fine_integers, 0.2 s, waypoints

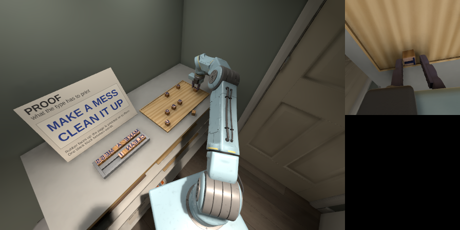R 699 -254 44, -1 0 -100, 88 48 -1, 34. Head -18 49. Camera 14 160 646, 63 -21 -75, -31 -95 0
69914,-25360,4432,-15939,-27009,46,3392,-3195,8512

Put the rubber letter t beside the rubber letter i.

70039,-25299,3632,-15939,-27015,29,3392,-3193,8512
